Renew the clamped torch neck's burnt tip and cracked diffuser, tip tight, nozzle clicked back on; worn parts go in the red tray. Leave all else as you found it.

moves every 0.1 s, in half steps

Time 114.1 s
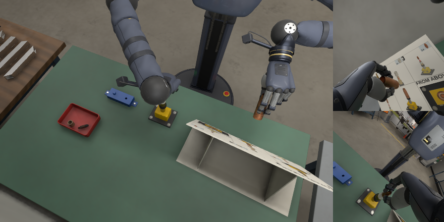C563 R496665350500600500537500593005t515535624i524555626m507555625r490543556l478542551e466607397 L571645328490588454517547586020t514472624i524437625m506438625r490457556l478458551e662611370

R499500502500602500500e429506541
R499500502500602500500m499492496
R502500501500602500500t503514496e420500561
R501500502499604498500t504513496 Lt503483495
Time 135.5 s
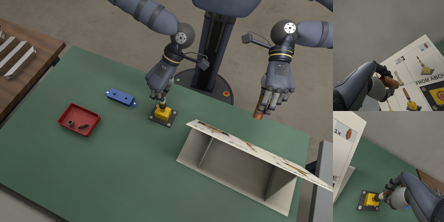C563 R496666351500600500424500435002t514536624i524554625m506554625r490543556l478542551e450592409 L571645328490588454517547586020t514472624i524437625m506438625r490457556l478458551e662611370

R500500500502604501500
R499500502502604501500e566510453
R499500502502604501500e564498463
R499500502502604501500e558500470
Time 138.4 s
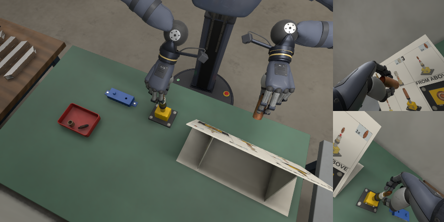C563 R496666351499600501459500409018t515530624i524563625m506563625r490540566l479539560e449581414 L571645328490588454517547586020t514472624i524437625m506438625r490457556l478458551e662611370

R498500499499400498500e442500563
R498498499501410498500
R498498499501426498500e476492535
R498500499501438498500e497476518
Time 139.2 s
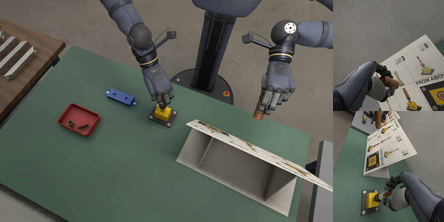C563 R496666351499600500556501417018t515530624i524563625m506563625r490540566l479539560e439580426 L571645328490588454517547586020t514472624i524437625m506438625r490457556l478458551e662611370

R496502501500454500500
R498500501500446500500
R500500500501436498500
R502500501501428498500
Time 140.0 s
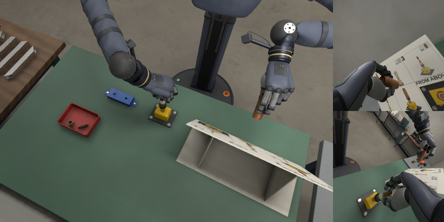C563 R496666351501600499598499518018t515530624i524563625m506563625r490540566l479539560e441604416 L571645328490588454517547586020t514472624i524437625m506438625r490457556l478458551e662612370

R501500498499398502500e576510425
R500500500499398502500
R500500500499398502500
R500502500499398504500e580496447
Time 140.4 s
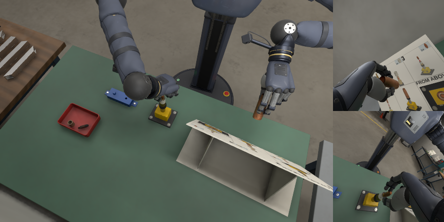C563 R496666351502600500558499582018t515530624i524563625m506563625r490540566l479539560e458607402 L571645328490588454517547586020t514472624i524437625m506438625r490457556l478458551e662612370

R500500500499398504500
R500498500499400504500
R498500499499432504500e535488484
R498500499499474504500
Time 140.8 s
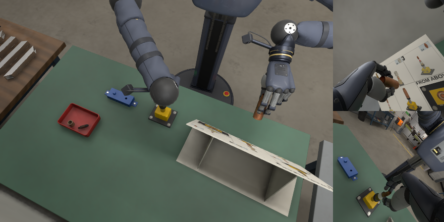C563 R496666351501600500503500600018t515530624i524563625m506563625r490540566l479539560e469605396 L571645328490588454517547586020t514472624i524437625m506438625r490457556l478458551e662611370

hold
hold
hold
hold
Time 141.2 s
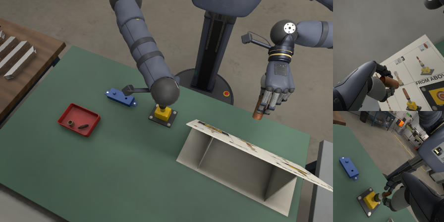C563 R496666351501600500502500600018t515530624i524563625m506563625r490540566l479539560e470605396 L571645328490588454517547586020t514472624i524437625m506438625r490457556l478458551e662611370

R500498500t500504500i500496500m500496500
hold
Rt500504500i500495500m500496500
Rt500499500i500495500m500496500
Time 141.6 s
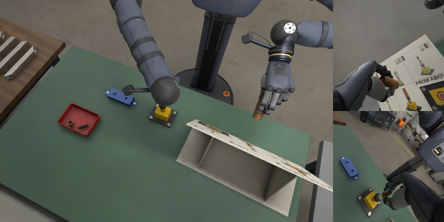C563 R496666351501600500502500600010t515533624i524558625m506559625r490540566l479539560e470605395 L571645328490588454517547586020t514472624i524437625m506438625r490457556l478458551e662611370

Rt500499500i500495500m500496500
Ri500495500m500496500
Ri500495500m500496500
Ri499500500m500495500
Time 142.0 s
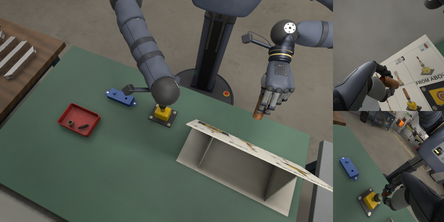C563 R496666351500600500502500600007t515532624i524554626m506555625r490540566l479539560e470605395 L571645328490588454517547586020t514472624i524437625m506438625r490457556l478458551e662611370

Rt500503499i499498499m500500499
Rt501509498i499496498m500498498r500500498l500500499
Rt501511497i499494498m500496497r500500497l501500497
Rr500500497
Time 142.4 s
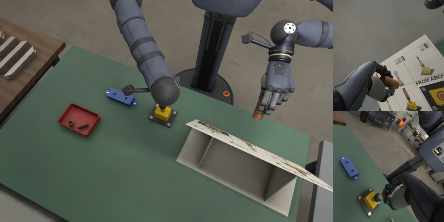C563 R496666351501600500502500600005t515534624i524554626m506555625r490540564l479539558e470605396 L571645328490588454517547587020t514472624i524437625m506438625r490457556l478458551e662611370

R500500500500514500500i498494498r500500497l501501497
R500500500500554500500r500500497
R499500502500588500500r500500497l500500498e452508525 Le500500500
R499500502500600500500r500500497l500500498
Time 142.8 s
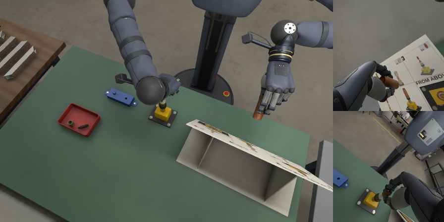C563 R496666351500600500547500588004t514535624i524553625m506554624r490540561l479540555e464606398 L571645328490588454517547587020t514472624i524437625m506438625r490457556l478458551e662611370

R500500500500602500500t503510497i499494497l500500498e426500547 Le498500499
R499500502500602500500t503511497i499493497m499495498r500501497l500501498 Lt504483495i497512496
R499498502498602499500t503512496m499494498l500501498e419494565
R498498501499602498500i498493498l500501498
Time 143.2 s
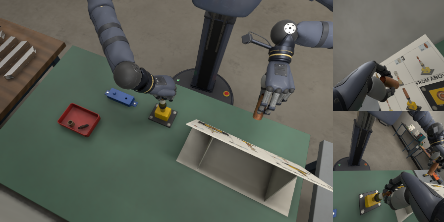C563 R496666350499600500596501530002t513536624i524553625m505553624r490541557l478541552e448606410 L571646328490588454517547587020t516473624i523437625m506439625r490457556l478458551e662611370

R499498502499602498500t504513496r500501499e431482573
R499498502498602499500i497492497l500501499
R499498502498596499500e457460561 Lt501483495i499512496
R499498502498584499500i497491496r499501499
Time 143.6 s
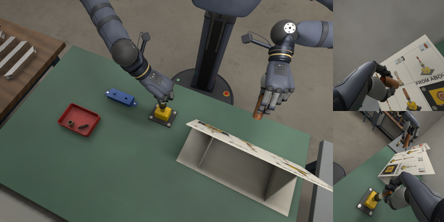C563 R496666351500600500590500457002t514536624i524553626m505553625r490542557l478542551e436600424 L571645328490588454517547587020t516473624i524437625m506439625r490457556l478458551e662611370

R499500502500574500500e490442528
R500500500500566500500
R499498502498556501500e520422501
R499498502499550502500e526428495
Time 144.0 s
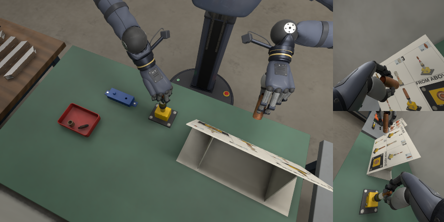C563 R496666351499600500561500421002t514536624i524553626m505553625r490542556l478542551e437586427 L571645328490588454517547586020t515473624i524437625m506439625r490457556l478458551e662611370

R499500502500548500500e520458495
R501500502500550500500e502496499
R501500502502558501500e488534499
R499500502501566498500e485556494 Lt500483495
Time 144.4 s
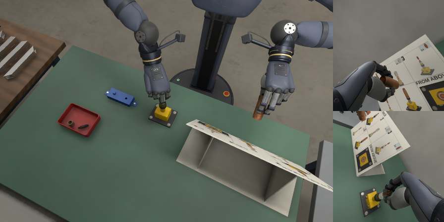C563 R496666351500600500524501403002t514536624i524553625m505553625r490542556l478542551e438584427 L571645328490588454517547587020t515473624i524437625m506439625r490457556l478458551e662611370

R499498502500574500500e499546481
R499500502500586500500
R500500500500598500500e544506441
R500498500500602500500
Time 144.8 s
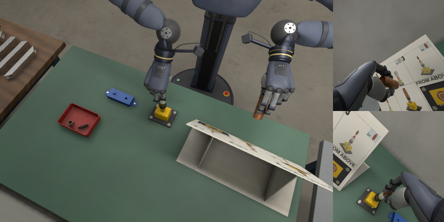C563 R496666350500600500458500409002t512536623i523552625m505554625r490542556l478542551e441590419 L571645328490588454517547586020t514472624i524437625m506438625r490457556l478458551e662611370

R499498502502602501500t506512497m500494497r500501500e565502432
R499500502502602501500e571500436
R498498501501602502500t509512496i498492497m500492496e571502442
R497498503499602502500
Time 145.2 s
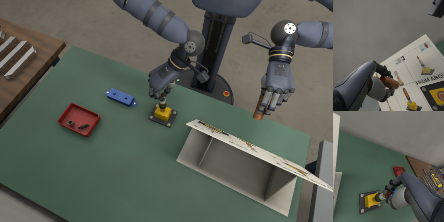C563 R496666350500600500407500464001t508537623i523549624m506557626r490543556l478542551e456591405 L571646328490588454517547587020t514472624i524437625m506438625r490457556l478458551e662611370

R497498505500604500500t513512496m500490496e556522459
R497498503500602500500i499496499m500489495 Lt503483495
R498500506502602501500e553506471
R498500506500602500500e554486477
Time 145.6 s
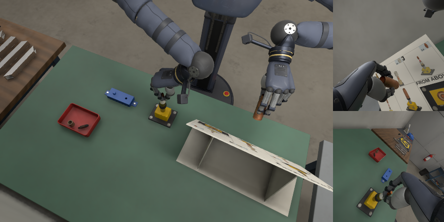C563 R496666350500600500408500540000t518537623i523546624m507557626r490543556l478542551e468595397 L571645328490588454517547587020t514473624i524437625m506438625r490457556l478458551e662611370

R498500506500588500500t503512496i499500499e546482483
R502498507501550498500t498512496i500501500
Rt499512496i500499499m499490495
hold
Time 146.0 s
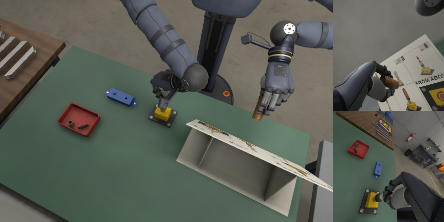C563 R495666350500600500426500567000t517537624i523546623m507557626r490543556l478542551e474593395 L571646328490588454517547587020t514473624i524437625m506438625r490457556l478458551e662611370

hold
Rt500508498i499500500m499493497
Rt500502499i499500500m500498499
Rt500499500i500501500m500501500
Rt500498500i501502500m500502500
Rt500497500i501504500m500503500
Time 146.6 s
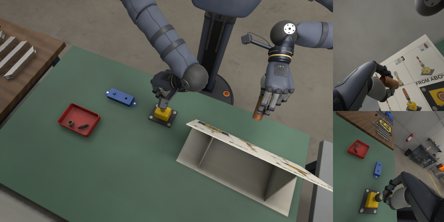C563 R495666350500600500426500567004t517535624i523548623m508560627r490543556l478542551e474593395 L571646328490588454517547587020t514473624i524437625m506438625r490457556l478458551e662611370

Rt500495500i501508501m500506500r500500501l500500501
Rt499495500i501515501m499506499r500498503l501498503
Ri500516501m499503499r500499503l501497504
Ri499513500r500498506l500499504
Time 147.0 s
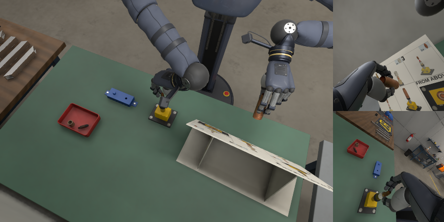C563 R496666351500600500426500567020t516530624i524565624m507565626r490542559l479540554e474593395 L571645329490588454517547586020t514473624i524437625m506438625r490457556l478458551e662611370

Ri499503501l500500503
R498500499500500500500i500498501m500499500r500500504l500500503
R498500499r500500502
Rr500500502l500500502
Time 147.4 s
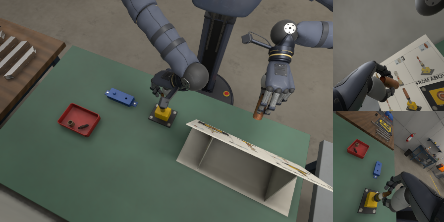C563 R496666351500600500426500567020t516529624i524565625m507564626r490541565l478540558e474593395 L571645328490588454517547587020t514473624i524437625m506438625r490457556l478458551e662611370

hold
Rr500500501l501500501
R499490502500498500500 Lt504478493i497513495m500509496
R495458503500494500500 Lt504476492i497514495
R480432507500484500500l500499501e488434524 Lm499510496
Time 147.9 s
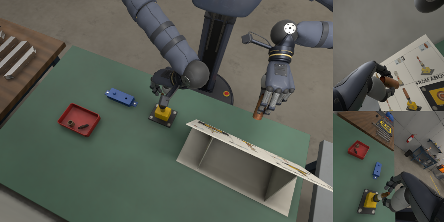C563 R495662351500600500424500565020t516529624i524564625m507564626r490541566l479540559e473590396 L571645328490588454517547587020t515472624i524437625m507438625r490457556l478458551e662611370

R447436519500456500500e462416544
R418452530500430500500e427428565 L488496505502502499500
R403466537500420500500e406448581 L454490509507506498500
R398472535500422500500e397468593 L420482512514512495500
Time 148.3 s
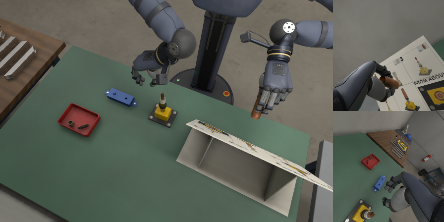C563 R480650356500600500403500525020t516529624i524564625m507564626r490541566l478539560e459575409 L568645329490589456519545587019t515472624i523437625m506439625r490457556l478458551e658611367

R396480534500426500500e396488603 L403478514518516494500
R404486533500434500500e408500606 L399478515518518494500
R428490529500450500500e430504591 L398478517518518494500
R449492522499464502500 L398476518518518494500
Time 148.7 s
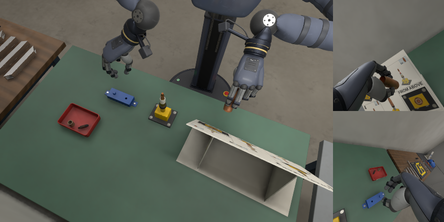C563 R460647363501600500403501476020t516529624i524564625m507564626r490541566l478539560e439574431 L545640333490595471533531589019t515472624i523437625m506439625r490457556l478458551e639606357

R461494515501474502500 L398478517518518494500
R460496512499478504500e466520551 L398482517517518492500
R441494520496474507500e455542569 L397490520517516492500
R421492531492472514500e449550592 L397500529517516492500
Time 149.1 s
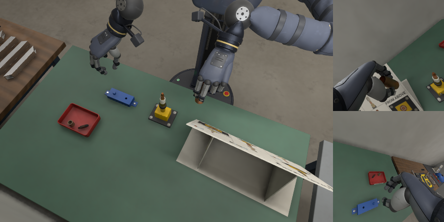C563 R449646366497600499410497457020t516529624i524564625m507564626r490541566l478539560e430579445 L523637337493599485546516588019t515472624i523437625m506439625r490457556l478458551e617603352

R409492538488478522500e456556596 L402512540514514493500
R409490540485486527500e465558594 L412520545512510493500t502476492
R420492535483490526500e475558588 L425528540512506495500
R433494528486490521500e485550579 L440526532509506496500
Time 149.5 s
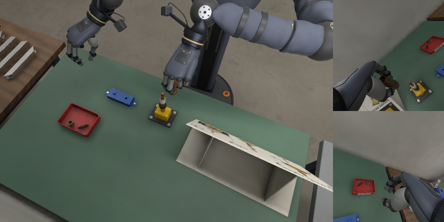C563 R429644374480597487419476447020t516529624i524564625m507564626r490541566l478539560e422591465 L503642347498600496553504585019t514472624i523437625m506439625r490457556l478458551e597603352

R449496520490492516500e492540560 L456522526507504496500
R465496514493496513500 L471514517505502497500
R483498508 L485506509
R497500503498500501500
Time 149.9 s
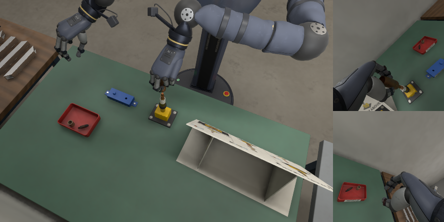C563 R420643377472594481423466445020t516529624i524564625m507564626r490541566l478539560e421597475 L495645351500600500555500583019t514472624i523437625m506439625r490457556l478458551e589604354

hold
hold
hold
R500500500
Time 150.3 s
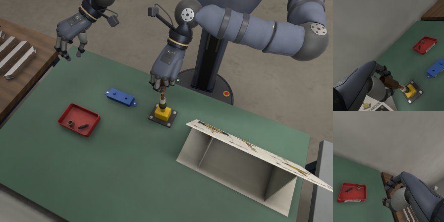C563 R420643377472594480424466445020t516529624i524564625m507564626r490541566l478539560e421597475 L496645351500600500555500583019t514472624i523437625m506439625r490457556l478458551e589604354

hold
hold
hold
hold
L502520501
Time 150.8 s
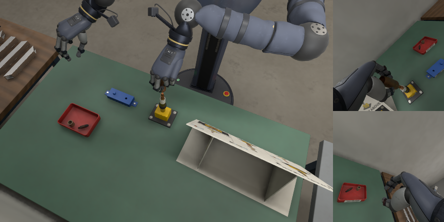C563 R420643377472594480423466446020t516529624i524564625m507564626r490541566l478539560e421597475 L496645351500600500555500583019t514472624i523437625m506439625r490457556l478458551e589604354

L502544501
L502552501
L500548500
L500540500
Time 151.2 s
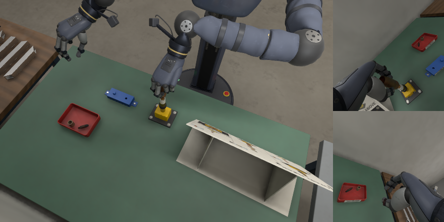C563 R420643377472594480423466445020t516529624i524564625m507564626r490541566l478539560e421597475 L496655350500600500555500583019t514472624i523437625m506439625r490457556l478458551e589610354

L502530501500504500500
L502516501500516500500e518504496
L504504499500528500500e524496494
L504500501499532502500
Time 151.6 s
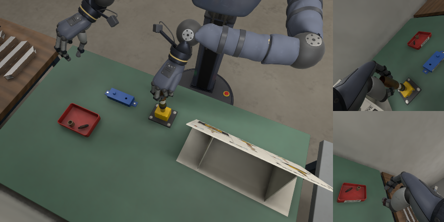C563 R420643377472594480423466446020t516529624i524564625m507564626r490541566l478539560e421597475 L496660350500600500564500577019t514472624i523437625m506439625r490457556l478458551e592612353

L503500503499534502500
L499500504500534500500
L495500503500534500500
L494500498500534500500
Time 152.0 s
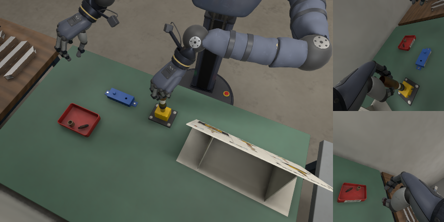C563 R420643377472594480423466446020t516529624i524564625m507564626r490541566l478539560e421597475 L496660351500600500582500557019t514472624i523437625m506439625r490457556l478458551e597613353

L497500495500534500500
L500500494500534500500
L503500495499534502500
L504502499499534502500e515498498
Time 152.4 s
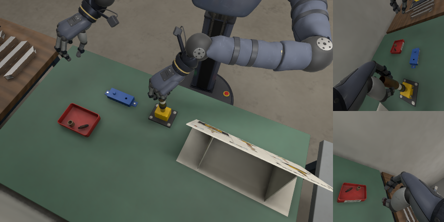C563 R420643377472594480423466446020t516529624i524564625m507564626r490541566l478539560e421597475 L496660350500600500594500534019t514472624i523437625m506439625r490457556l478458551e599614352

L506502502500534500500
L503500503500534500500
L501500504500534500500
L499502504500534500500
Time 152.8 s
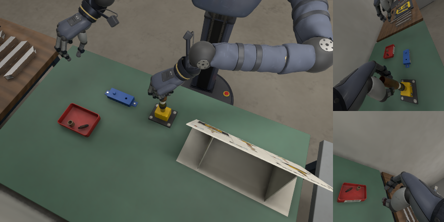C563 R420643377472594480423466446020t516529624i524564625m507564626r490541566l478539560e421598475 L496661350500600500600500508019t514472624i523437625m506439625r490457556l478458551e600615352

L498502501500530500500
L498504499500518500500
L500510500
L500512500
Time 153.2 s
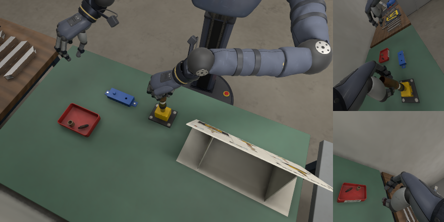C563 R420643377472594480423466446020t516529624i524564625m507564626r490541566l478539560e421598475 L496662351500600500600500494019t514472624i523437625m506439625r490457556l478458551e599617353

L501514498
L500512500
L500512500
L500508500500488500500
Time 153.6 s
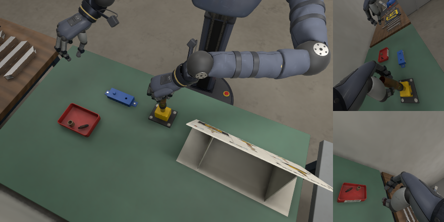C563 R420643377472594480423466446020t516529624i524564625m507564626r490541566l478539560e421598475 L496665350500600500600500494019t514472624i523437625m506439625r490457556l478458551e599619353

L502504499500476500500
L504500501500472500500
L503500503500470500500
L499500504500470500500e496488499
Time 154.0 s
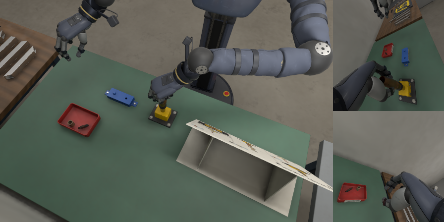C563 R420643377472594480423466446020t516529624i524564625m507564626r490541566l478539560e421598475 L496666350500600500599500514019t514472624i523437625m506439625r490457556l478458551e600618352

L495500503500472500500
L496500501500472500500
L499504498500470500500
L501502496500470500500
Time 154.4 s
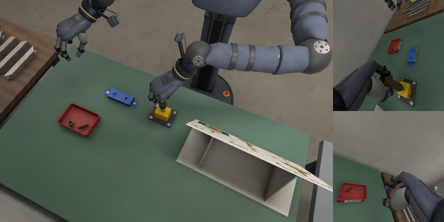C563 R420643377472594480423466446020t516529624i524564625m507564626r490541566l478539560e421597475 L495667350500600500593500536019t514472624i523437625m505439625r490457556l478458551e599617353

L503502497500472500500
L504502499500472500500
L503502503500472500500e489498501
L501504504500472500500
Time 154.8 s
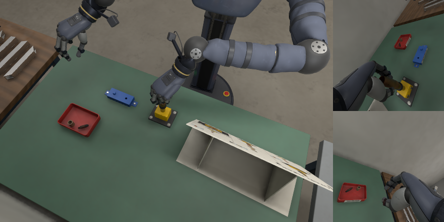C563 R420643377472594480423466446020t516529624i524564625m507564626r490541566l478539560e421597475 L496667350500600500583500555019t513472624i523437625m505439625r490457556l478458551e597617353

L499502502500472500500
L499504502501482498500
L499504502
L500504500
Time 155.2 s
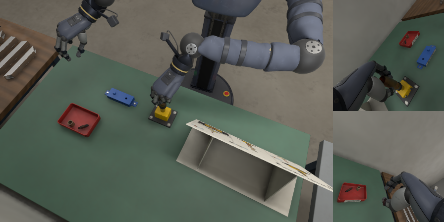C563 R420643377472594480423466446020t516529624i524564625m507564626r490541566l478539560e421597475 L496668350500600500575500566019t513472624i523437625m505439625r490457556l478458551e595618353

hold
hold
hold
L500504500t504470488i498517493m500513493
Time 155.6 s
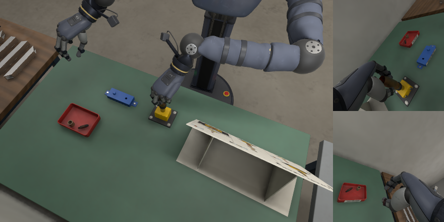C563 R420643377472594480423466446020t516529624i524564625m507564626r490541566l478539560e421597475 L496668350500600500575500566019t513472624i523437625m505439625r490457556l478458551e595618353

L500508500t504468487i497518493m500514493
L502510499t504466486i497521492m500517493
hold
L502508501
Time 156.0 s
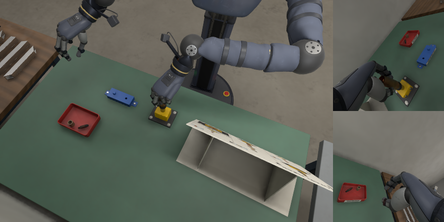C563 R420643377472594480423466446020t516529624i524564625m507564626r490541566l478539560e421597475 L496669350500600500575500566018t512472624i525438625m507438625r490457556l478458551e595618353

L503506505
L501506504t508466486i495519492m498517491
L499506504
L499506504
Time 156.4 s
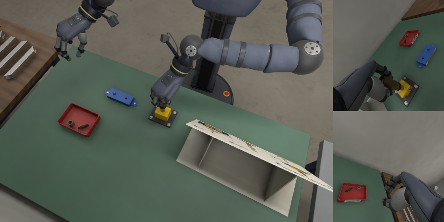C563 R420643377472594480423466446020t516529624i524564625m507564626r490541566l478539560e421597475 L496670350500600500575500566018t510472623i524439625m506438625r490457556l478458551e595619353

L498508499t510466486
L501508496
L503508497
L503510497
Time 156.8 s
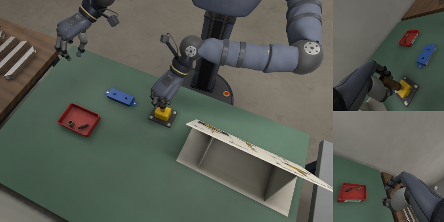C563 R420643377472594480423466446020t516529624i524564625m507564626r490541566l478539560e421597475 L496670350500600500575500566018t511472624i524439625m506439625r490457556l478458551e595619354

L504510499t510465486
L504512501
L503514503
L501514502
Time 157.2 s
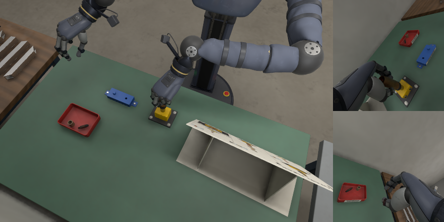C563 R420643377472594480423466446020t516529624i524564625m507564626r490541566l478539560e421597475 L496671350499600500575501566018t512472624i524438625m506439625r490457556l478458551e595619353

L500516500
L500518500e500502500
L501520502t510465485m500516493e500502500
L501522502
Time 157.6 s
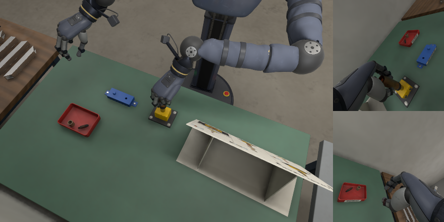C563 R421643378472594480423466446020t516529624i524564625m507564626r490541566l478539560e421598475 L496671350500600499575501566018t513472624i524438625m506439624r490457556l478458551e595619353

L501522502
hold
hold
hold
L499510504
